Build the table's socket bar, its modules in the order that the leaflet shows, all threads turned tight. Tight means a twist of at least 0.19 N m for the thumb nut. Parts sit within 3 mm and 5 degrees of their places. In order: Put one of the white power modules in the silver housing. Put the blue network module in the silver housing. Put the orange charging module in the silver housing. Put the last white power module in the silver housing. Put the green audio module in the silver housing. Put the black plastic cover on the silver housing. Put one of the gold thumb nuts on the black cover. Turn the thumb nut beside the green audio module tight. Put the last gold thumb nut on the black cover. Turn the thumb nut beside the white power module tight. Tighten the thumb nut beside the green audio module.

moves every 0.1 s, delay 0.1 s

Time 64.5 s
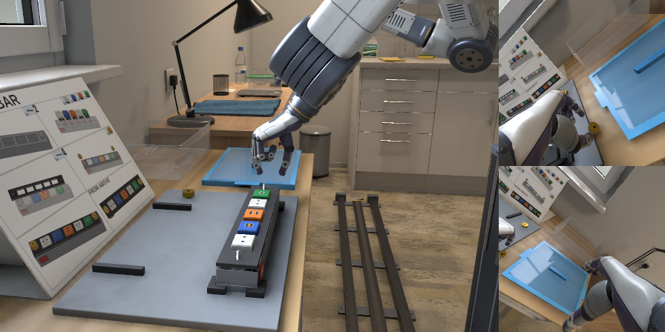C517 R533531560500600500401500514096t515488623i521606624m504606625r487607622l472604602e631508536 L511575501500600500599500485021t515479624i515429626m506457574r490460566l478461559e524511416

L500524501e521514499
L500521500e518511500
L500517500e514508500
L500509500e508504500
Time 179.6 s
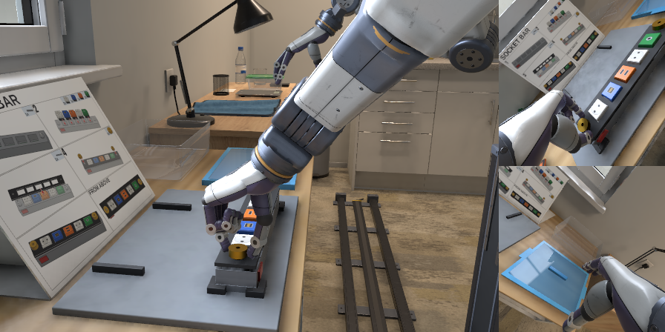C517 R533531560500600500401500514096t515488623i521606624m504606625r487607622l472604602e631508536 L495571403499600498587500451014t516474624i515434625m507456570r490458562l478459556e537478324

Lt497486497i502515496
Lt497486496i503515495
Lt497485496i504515495
Lt497484496i505515495
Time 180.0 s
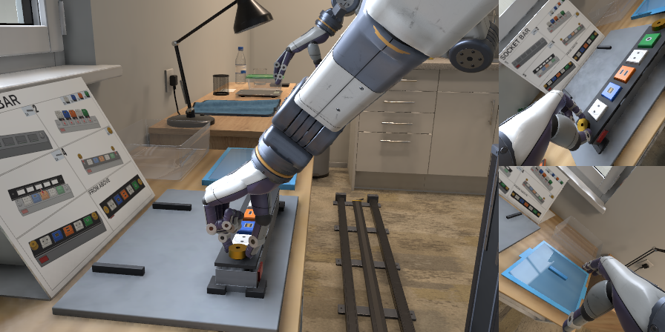C517 R533531560500600500401500514096t515488623i521606624m504606625r487607622l472604602e631508536 L495571403499600498587500451010t515471624i515437625m507456570r490458562l478459556e537478324

Lt497483496i504516495
Lt498482497i503516495
Lt499482497i501516495
Lt501481497
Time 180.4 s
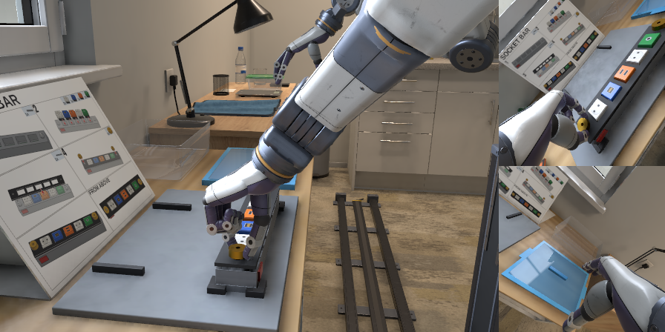C517 R533531560500600500401500514096t515488623i521606624m504606625r487607622l472604602e631508536 L496571403499600498587500451007t508470624i523440625m507456570r490458562l478459556e537478324

Li498514496
Lt496498499i504500500
Lt495500499i506497500
Lt496502499i504495500
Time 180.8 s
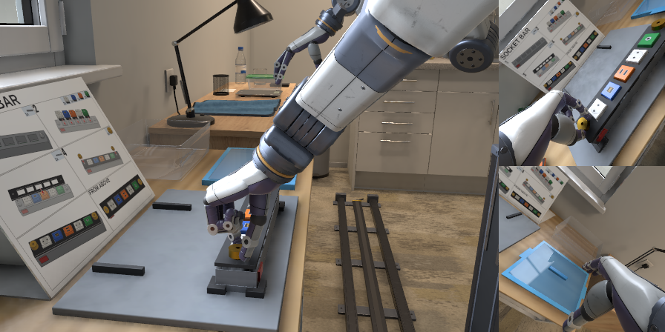C517 R533531560500600500401500514096t515488623i521606624m504606625r487607622l472604602e631508536 L496571403499600498587500451002t502467625i528444625m507456570r490458562l478459556e537477324

Lt501504500i499493500
Lt509507500i492490501
Lt515508500i487490501
Lt515505500i487495500
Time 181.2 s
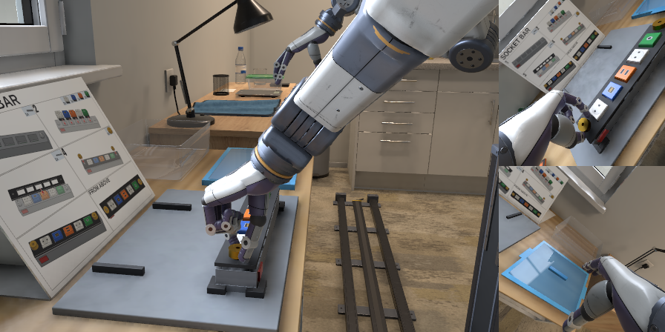C517 R533531560500600500401500514096t515488623i521606624m504606625r487607622l472604602e631508536 L495571403499600498587500451012t505473624i525435625m507456570r490458562l478459556e537477324

L500501500t509498499i493503499
Lt504489498i499511498
Lt501484497i501516497
Lt497486497i502516496
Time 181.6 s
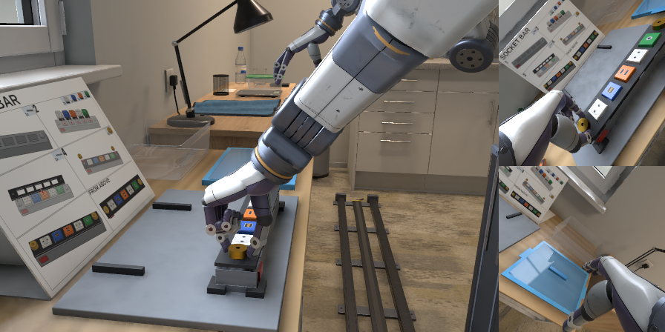C517 R533531560500600500401500514096t515488623i521606624m504606625r487607622l472604602e631508536 L495571403499600498587500451012t517472623i516435625m507456570r490458562l478459556e537478325

Lt497486497
Lt497486496i503515495
Lt497485496i504515495
Lt496484496i504516495
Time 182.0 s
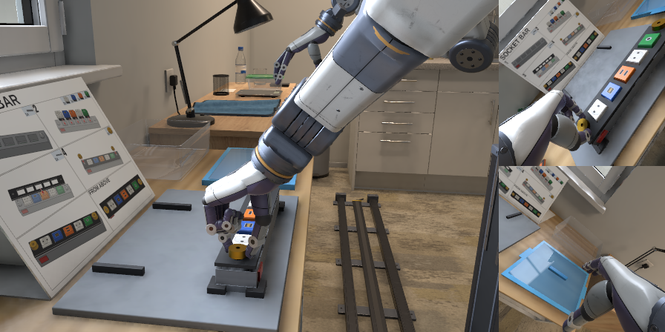C517 R533531560500600500401500514096t515488623i521606624m504606625r487607622l472604602e631508536 L495571403499600498587500451010t515471624i516437625m507456570r490458562l478459556e537478325

Lt497483497i504516495
Lt497482497
Lt499481497i501515496
Li499514496
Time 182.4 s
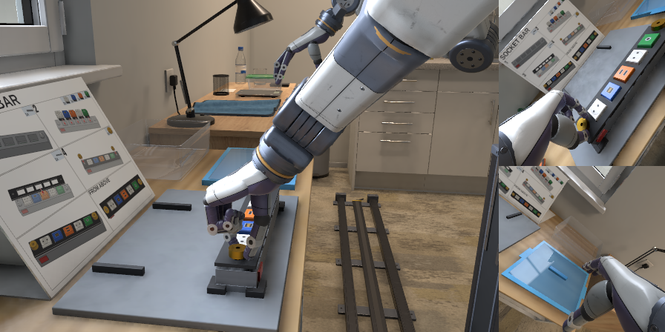C517 R533531560500600500401500514096t515488623i521606624m504606625r487607622l472604602e631508536 L496571403499600498587500451006t509470625i524441625m507456570r490458562l478459556e537478325

Lt495496499i504501500
Lt494499499i505497500
Lt494500499i506495500
Lt498503500i501494501
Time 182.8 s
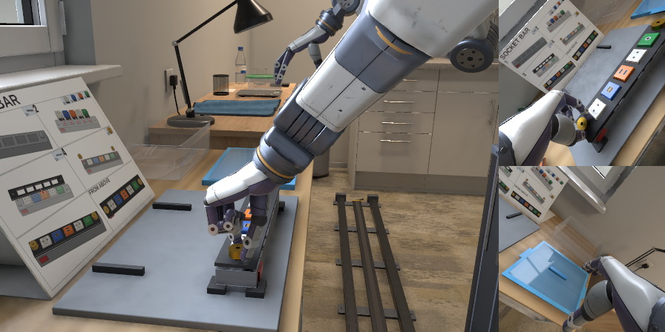C517 R533531560500600500401500514096t515488623i521606624m504606625r487607622l472604602e631508536 L496571403499600498587500451003t502468624i529443625m507456570r490458562l478459556e537478324

Lt506506500i495491501
Lt513508500i488489501
Lt516506500i486492500
Lt511501500i490499500
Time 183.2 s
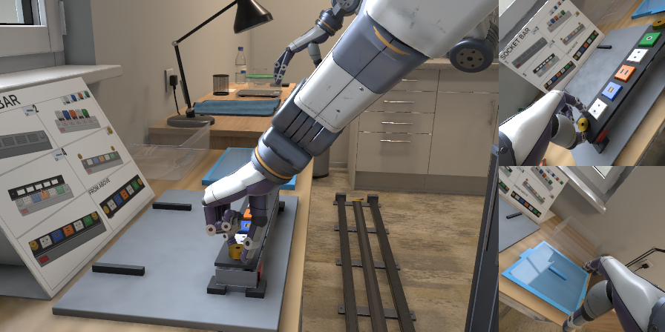C517 R533531560500600500401500514096t515488623i521606624m504606625r487607622l472604602e631508536 L495571403499600498587500451013t506473624i524435625m507456570r490458562l478459556e537478324

Lt506493499i497508499
Lt502485497i501515497
Lt501484496i503517496
Lt497486497
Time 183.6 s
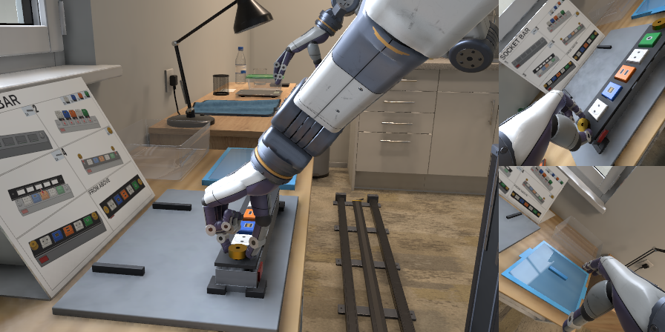C517 R533531560500600500401500514096t515488623i521606624m504606625r487607622l472604602e631508536 L495571403499600498587500451011t517472624i515436625m507456570r490458562l478459556e537478325

Li503515495
Lt496485496i503515495
Lt496484496i503515495
Lt496483496i503515495
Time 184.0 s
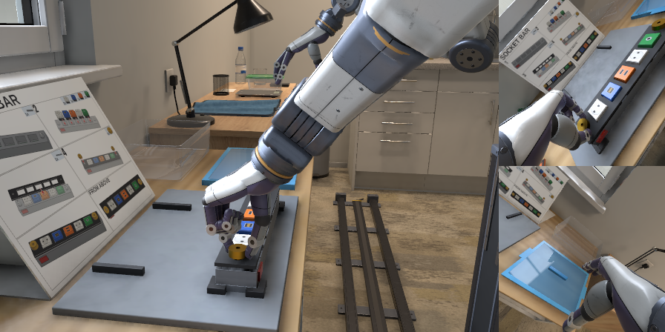C517 R533531560500600500401500514096t515488623i521606624m504606625r487607622l472604602e631508536 L495571403499600498587500451009t513471624i519438625m507456570r490458562l478459556e537478325

Lt498482496i503516495
Lt499482496i502516495
Lt500482497
Lt502482497i498514496
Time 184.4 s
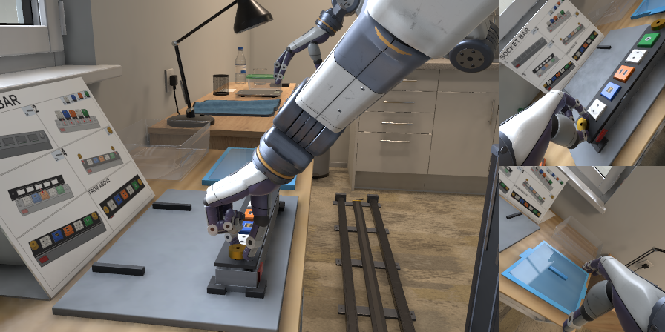C517 R533531560500600500401500514096t515488623i521606624m504606625r487607622l472604602e631508536 L496571403499600498587500451005t508469624i525442625m507456570r490458562l478459556e537478325

Lt494498500i504498501
Lt493500499i505495500
Lt496502499i504493500
Lt502505499i498492500
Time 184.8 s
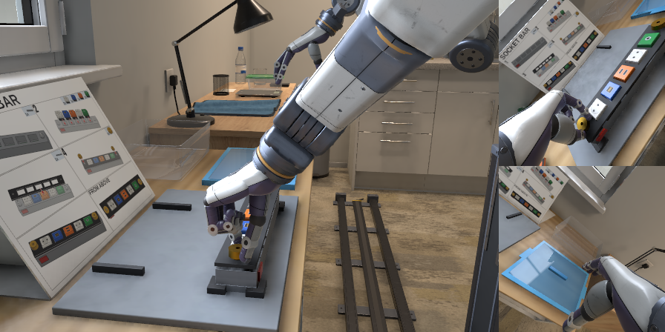C517 R533531560500600500401500514096t515488623i521606624m504606625r487607622l472604602e631508536 L496571403499600498587500451003t500468625i529444625m507456570r490458562l478459556e537478324

Lt510508500i491490501
Lt515507500i486491501
Lt514503500i488497500
Lt508496499i494504499
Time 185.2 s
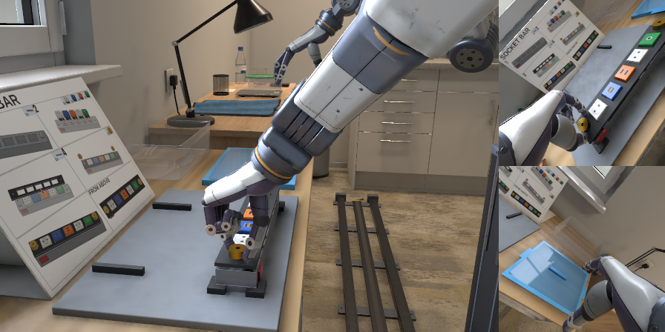C517 R533531560500600500401500514096t515488623i521606624m504606625r487607622l472604602e631508536 L495571403499600498587500451015t509475624i521433625m507456570r490458562l478459556e537478325

Lt504488498i500512498
Lt501484497i502516497
Lt497486497i502516496
Li503515496
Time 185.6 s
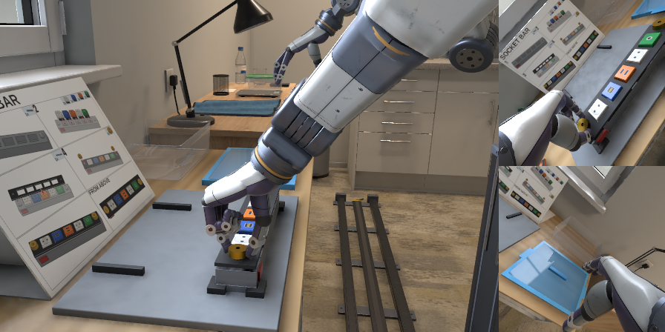C517 R533531560500600500401500514096t515488623i521606624m504606625r487607622l472604602e631508536 L495571403499600498587500451010t516471624i515436625m507456570r490458562l478459556e537478325

Lt497486496i504516495
Lt497485496
Lt496484496i503515495
Lt497483497i503515495
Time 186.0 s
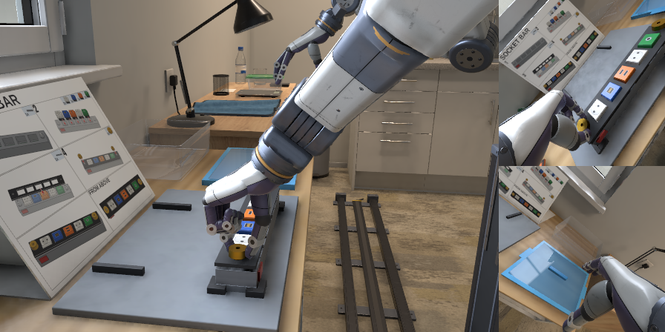C517 R533531560500600500401500514096t515488623i521606624m504606625r487607622l472604602e631508536 L495571403499600498587500451009t513471624i519438625m507456570r490458562l478459556e537478325

Lt498482497i503516495
Lt499481497i501515495
Li499514496
Lt494497499i503499501
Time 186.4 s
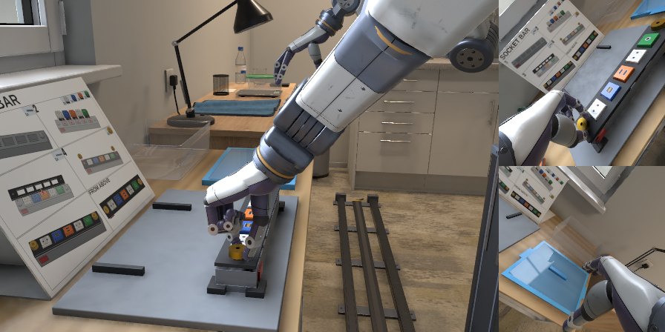C517 R533531560500600500401500514096t515488623i521606624m504606625r487607622l472604602e631508536 L496571403499600498587500451004t506469625i526444624m507456570r490458562l478459556e537478324

Lt494500499i505496501
Lt495501499i505494500
Lt500504500i501493500
Lt507507500i494490501
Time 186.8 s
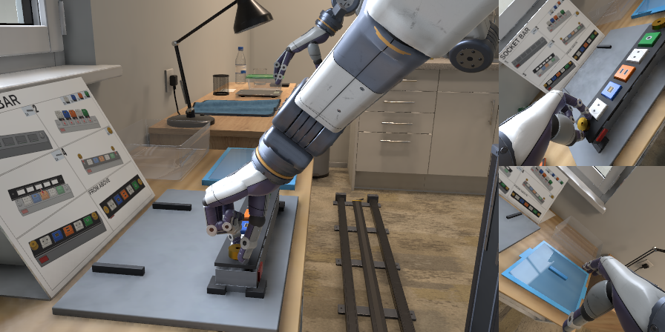C517 R533531560500600500401500514096t515488623i521606624m504606625r487607622l472604602e631508536 L495571403499600498587500451003t499468624i530444624m507456570r490458562l478459556e537478324

Lt514508500i487489501
Lt515506500i486493501
Lt510500500i491501500
Lt505491498i498509498
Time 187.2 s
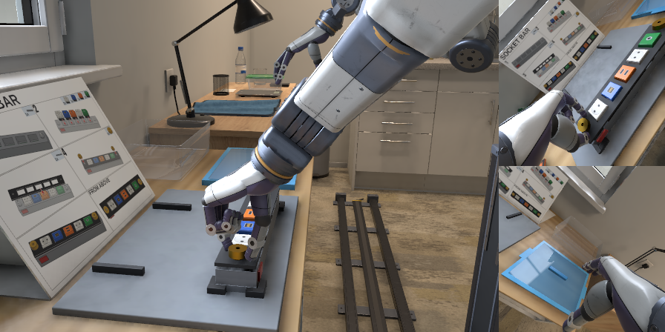C517 R533531560500600500401500514096t515488623i521606624m504606625r487607622l472604602e631508536 L495571403499600498587500451017t512476624i518432625m507456570r490458562l478459556e537478325

Lt502484497i502516496
Lt498485497i503516496
Lt497486497
Lt497486496i503515495
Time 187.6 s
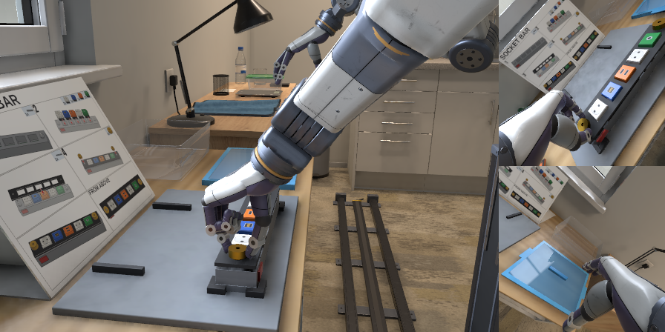C517 R533531560500600500401500514096t515488623i521606624m504606625r487607622l472604602e631508536 L495571403499600498587500451010t516471624i516436625m507456570r490458562l478459556e537478325

Lt497485496i503515495
Lt497484496i503515495
Lt497483496i503515495
Lt497482496i502516495
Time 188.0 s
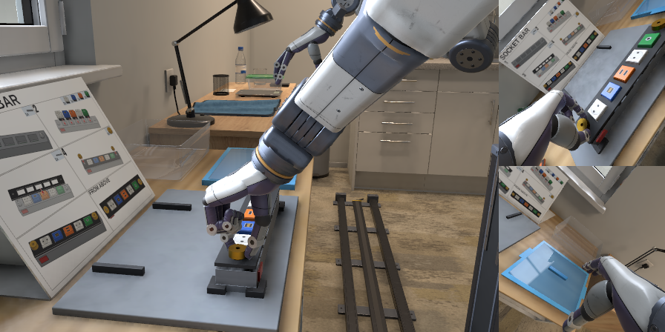C517 R533531560500600500401500514096t515488623i521606624m504606625r487607622l472604602e631508536 L496571403499600498587500451008t512470624i521439625m507456570r490458562l478459556e537478325

Lt498482497
Lt500482497i499515496
Lt495496500i504501501
Lt494498499i505498500
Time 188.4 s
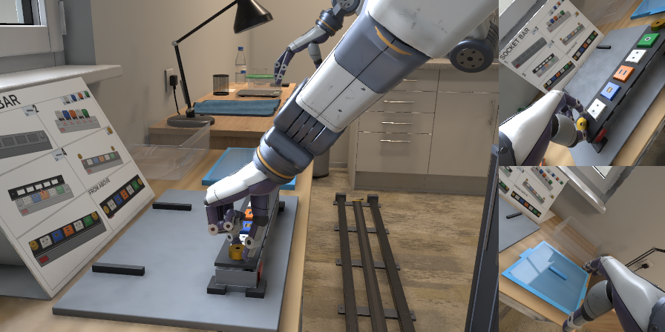C517 R533531560500600500401500514096t515488623i521606624m504606625r487607622l472604602e631508536 L496571403499600498587500451004t505468625i526444625m507456570r490458562l478459556e537478324

Lt494500499i506495500
Lt497502499i502495500
Lt504506500i496491501
Lt512508500i490489501
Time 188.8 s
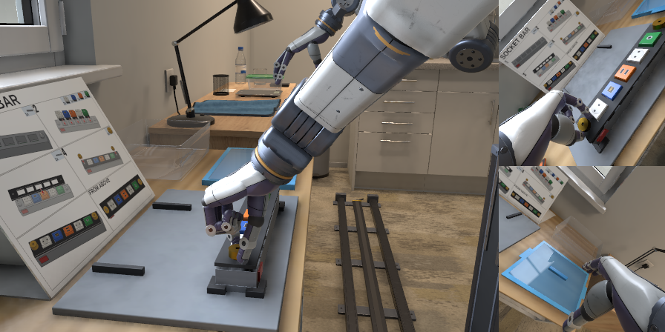C517 R533531560500600500401500514096t515488623i521606624m504606625r487607622l472604602e631508536 L495571403499600498587500451005t499469624i530442624m507456570r490458562l478459556e537478324

Lt516507500i486491500
Lt513502500i490498500
Lt506494499i495506499
Lt502486497i500514497
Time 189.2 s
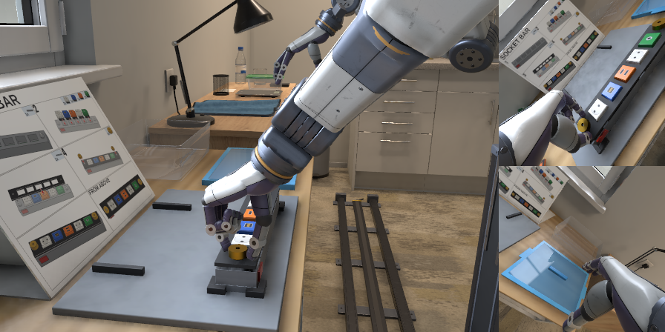C517 R533531560500600500401500514096t515488623i521606624m504606625r487607622l472604602e631508536 L495571403499600498587500451016t516476624i516433625m507456570r490458562l478459556e537478325

Lt501483496i502517496
Lt497486497
Li503515496
Lt497486496
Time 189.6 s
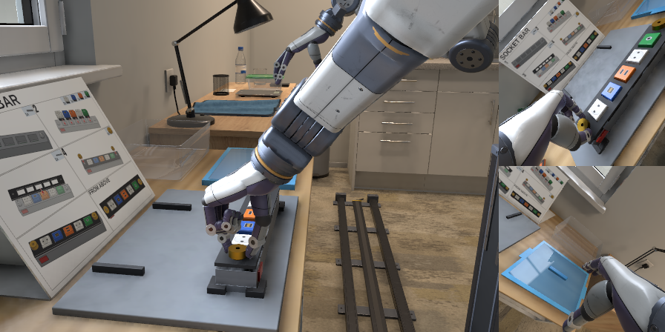C517 R533531560500600500401500514096t515488623i521606624m504606625r487607622l472604602e631508536 L495571403499600498587500451010t516471624i516437625m507456570r490458562l478459556e537478325

Lt497485496i504515495
Lt496484496i504516495
Lt497483497i504516495
Lt498482497i502516495
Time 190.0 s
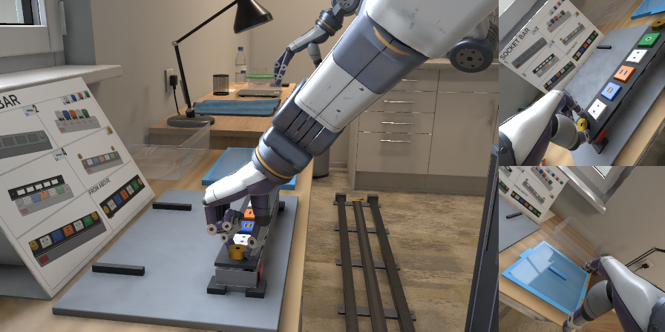C517 R533531560500600500401500514096t515488623i521606624m504606625r487607622l472604602e631508536 L495571403499600498587500451008t512471624i520438625m507456570r490458562l478459556e537478325

Lt500481497i500515495
Li498514496
Lt495497499i504499500
Lt493500499i505496500
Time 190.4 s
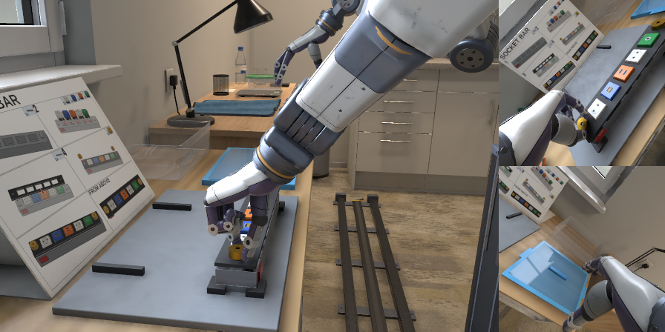C517 R533531560500600500401500514096t515488623i521606624m504606625r487607622l472604602e631508536 L496571403499600498587500451003t505468625i527444625m507456570r490458562l478459556e537478324

Lt495501499i505495500
Lt500504500i499493501
Lt509507500i493490501
Lt515508500i487490501
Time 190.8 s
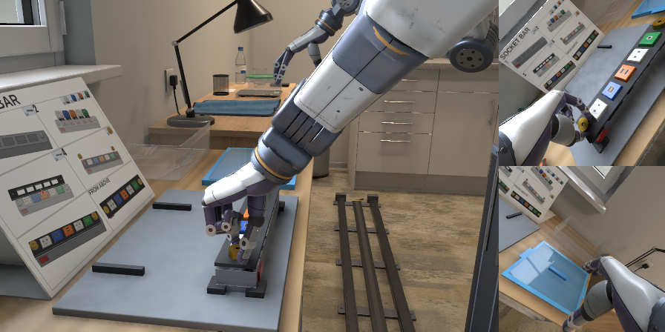C517 R533531560500600500401500514096t515488623i521606624m504606625r487607622l472604602e631508536 L495571403499600498587500451005t499469624i530442624m507456570r490458562l478459556e537478324

Lt515505500i487494500
Lt509498499i492503499
Lt504489498i499511498
Lt501484497i502517497
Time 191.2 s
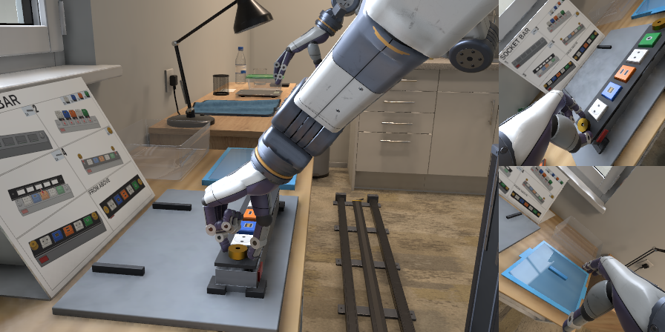C517 R533531560500600500401500514096t515488623i521606624m504606625r487607622l472604602e631508536 L495571403499600498587500451014t516474624i515434625m507456570r490458562l478459556e537478325

Lt497486497i502516496
Lt497486497i502515496
Lt497486496i503515495
Lt497485496i504516495
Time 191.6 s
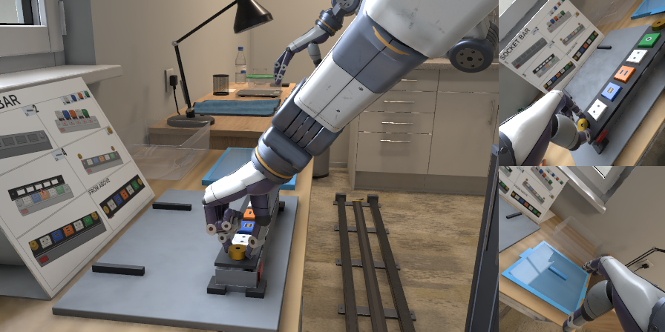C517 R533531560500600500401500514096t515488623i521606624m504606625r487607622l472604602e631508536 L495571403499600498587500451010t515471624i515437625m507456570r490458562l478459556e537478325

Lt496484496i504516495
Lt497483496i504516495
Lt497482497i503516495
Lt499482497i501515495
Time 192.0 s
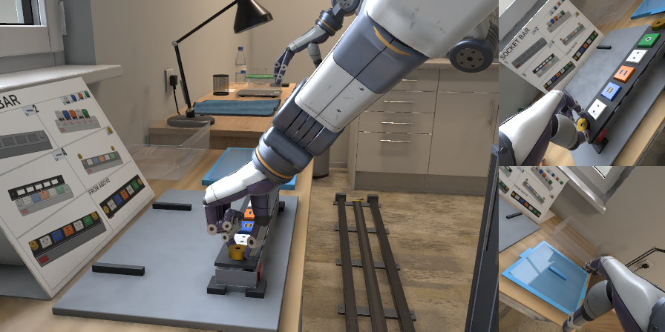C517 R533531560500600500401500514096t515488623i521606624m504606625r487607622l472604602e631508536 L496571403499600498587500451008t511470624i521439625m507456570r490458562l478459556e537478325

Lt501482497i499515495
Lt495496499i504500500
Lt494499500i505497501
Lt494501499i505495501
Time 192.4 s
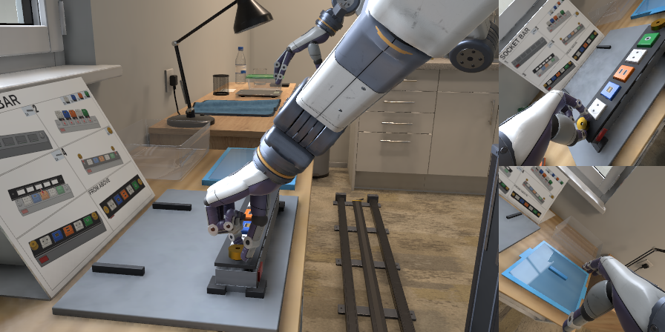C517 R533531560500600500401500514096t515488623i521606624m504606625r487607622l472604602e631508536 L496571403499600498587500451002t504468625i528445624m507456570r490458562l478459556e537478324

Lt498503499i501494500
Lt506506500i495490501
Lt513508500i489489501
Lt516506500i486492501
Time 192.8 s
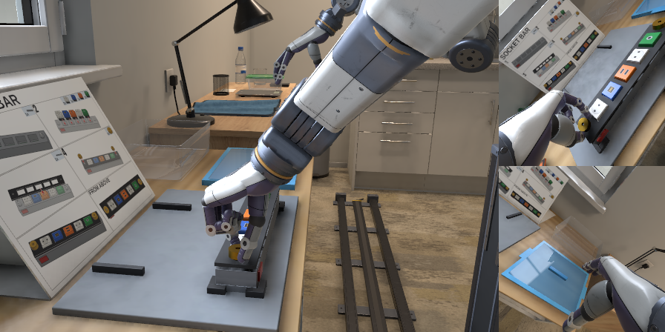C517 R533531560500600500401500514096t515488623i521606624m504606625r487607622l472604602e631508536 L495571403499600498587500451008t501471624i529440625m507456570r490458562l478459556e537478324

L500501500t511501499i490499499
Lt505493498i496508498
Lt502486497i501515497
Lt501484497i502517497
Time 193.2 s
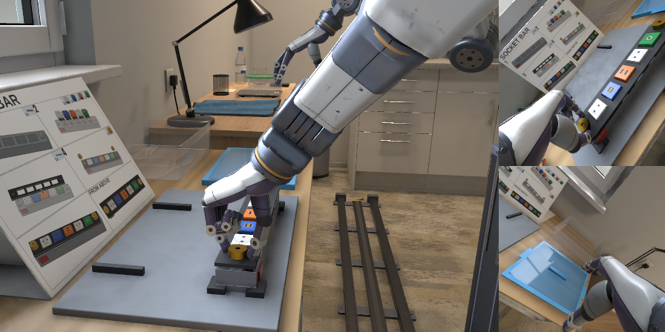C517 R533531560500600500401500514096t515488623i521606624m504606625r487607622l472604602e631508536 L495572403499600498587500451012t516472623i515435625m507456570r490458562l478459556e537478325

Lt497486497i502516496
Li503515495
Lt497485496i504516494
Lt497484496i505516494
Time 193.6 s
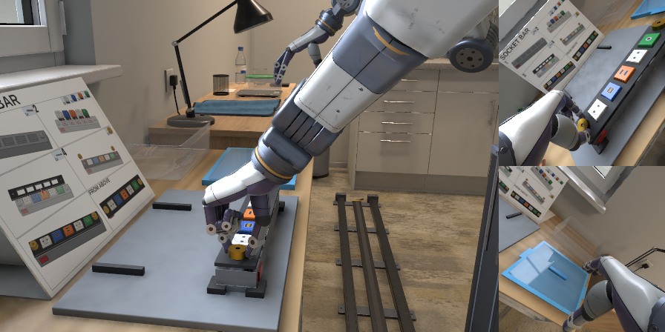C517 R533531560500600500401500514096t515488623i521606624m504606625r487607622l472604602e631508536 L495571403499600498587500451010t515471624i515437625m507456570r490458562l478459556e537478325

Lt496483496i504516495
Lt497482496i503515495
Lt498482497i501515496
Lt501482497i500515495
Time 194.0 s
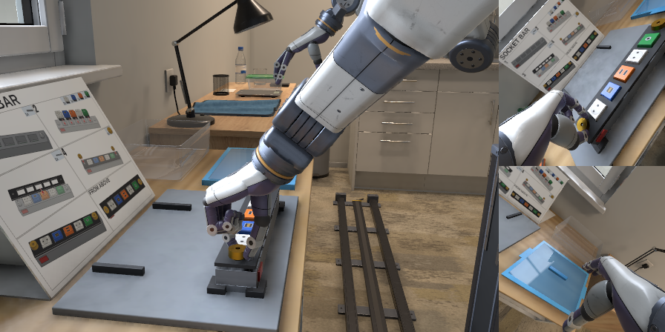C517 R533531560500600500401500514096t515488623i521606624m504606625r487607622l472604602e631508536 L496571403499600498587500451007t509470624i523440625m507456570r490458562l478459556e537478325

Lt502482497i498514496
Lt495498500i504499501
Lt494501500i506495501
Lt496502499i504494500
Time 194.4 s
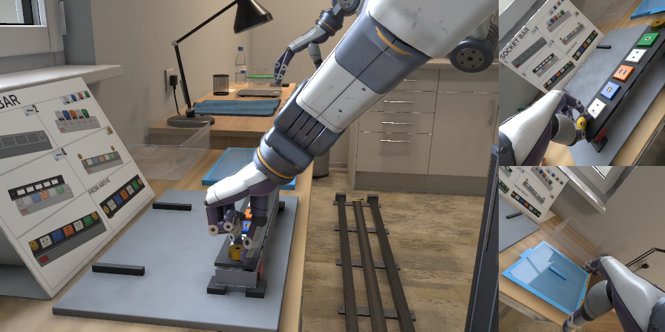C517 R533531560500600500401500514096t515488623i521606624m504606625r487607622l472604602e631508536 L496571403499600498587500451003t502468625i528444625m507456570r490458562l478459556e537478324

Lt502505499i498492500
Lt510508500i491489501
Lt515507500i486490501
Lt514503500i489496500
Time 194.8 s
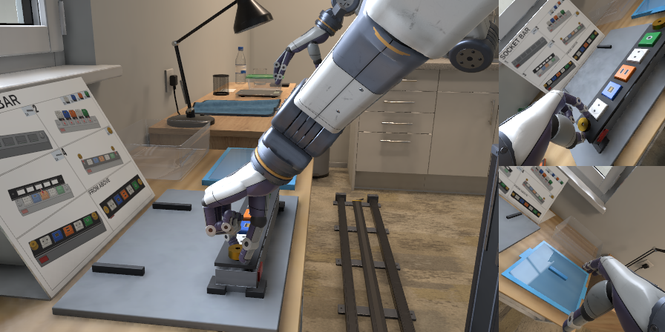C517 R533531560500600500401500514096t515488623i521606624m504606625r487607622l472604602e631508536 L495571403499600498587500451013t506474624i524435625m507456570r490458562l478459556e537478325

Lt508496499i494504499
Lt503488498i500512498
Lt501484496i502517496
Lt497486497i502516496
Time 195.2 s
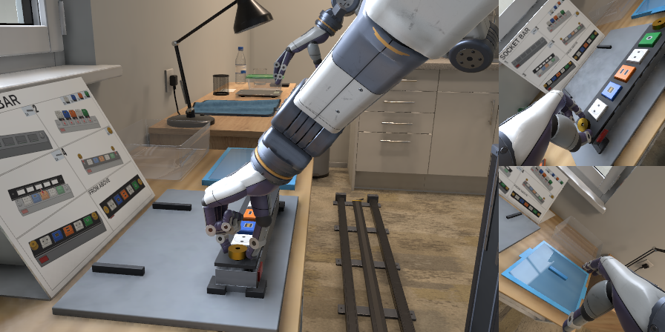C517 R533531560500600500401500514096t515488623i521606624m504606625r487607622l472604602e631508536 L495572403499600498587500451011t517471624i515436625m507456570r490458562l478459556e537478325

hold
Lt497486496i504516495
Lt497485496
Lt496484496i504516495
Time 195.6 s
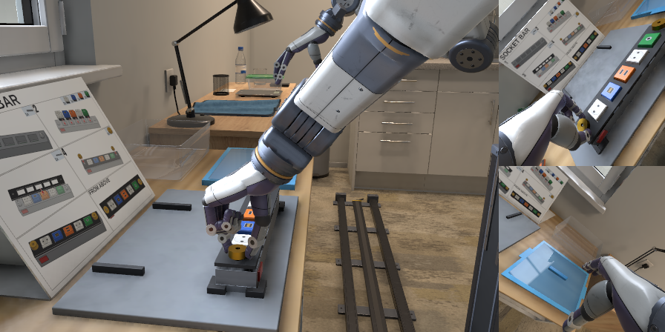C517 R533531560500600500401500514096t515488623i521606624m504606625r487607622l472604602e631508536 L495571403499600498587500451010t515471624i516437625m507456570r490458562l478459556e537478325

Lt497483497i503516495
Lt497482497i502516495
Lt499481497i501515495
Li499514495
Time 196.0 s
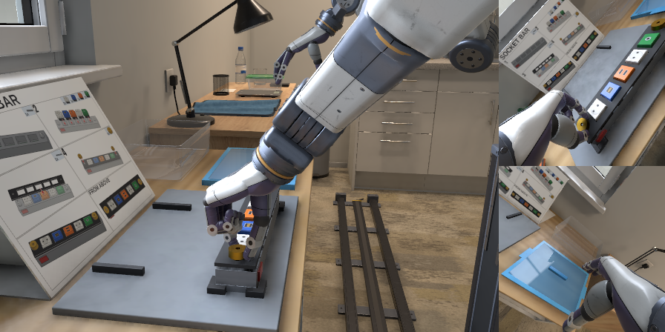C517 R533531560500600500401500514096t515488623i521606624m504606625r487607622l472604602e631508536 L496571403499600498587500451006t508470625i524441625m507456570r490458562l478459556e537478325

Lt504487498i499510497
Lt500494499i501503499
Lt494500499i504496501
Lt493501499i504494501
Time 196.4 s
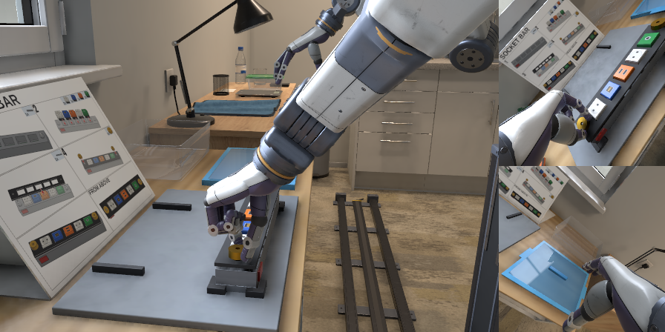C517 R533531560500600500401500514096t515488623i521606624m504606625r487607622l472604602e631508536 L496571403499600498587500451002t505468625i528445624m507456570r490458562l478459556e537478324

Lt499504499i500492501
Lt508507500i494489501
Lt514508500i489489501
Lt513506500i488493500
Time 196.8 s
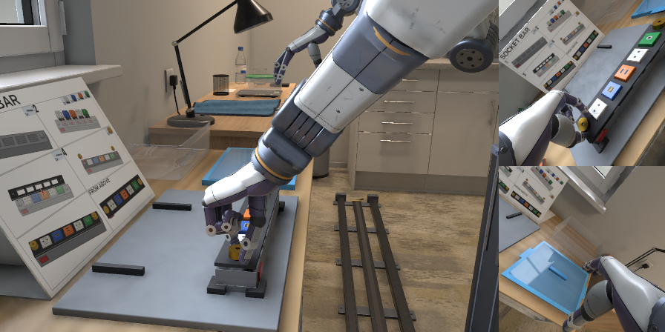C517 R533531560500600500401500514096t515488623i521606624m504606625r487607622l472604602e631508536 L495571403499600498587500451009t502471624i528439625m507456570r490458562l478459556e537478324

Lt499499500i500501500m500500501
Lt502500500i497499500m500501504r500501503l500500501
Lt503500500i497498500r500502504l500500502
Lt505492500i495502500l501502503
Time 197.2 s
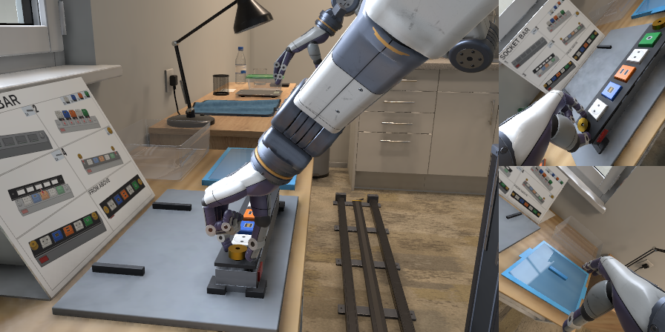C517 R533531560500600500401500514096t515488623i521606624m504606625r487607622l472604602e631508536 L495572403499600498587500451015t510475624i520433625m507456572r490458563l478459556e537478325

Lt502494500
Lt500495500i499504500
Lt500498499i499501499
Lt501493498i501506498m500500499
Lt501488497i501511497m500500497r500500497l500500498
Lt501486496i502513497
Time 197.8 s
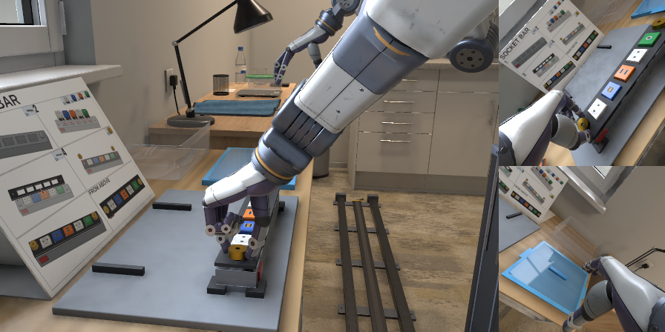C517 R533531560500600500401500514096t515488623i521606624m504606625r487607622l472604602e631508536 L495572403499600498587500451011t515472624i515434625m507457574r490460566l479461559e537478325

Lm500500497r500500497l501500497
Lm500500497r500500497
Lm500500497r500500497l501499498
Lm500500497r500500497l500500498
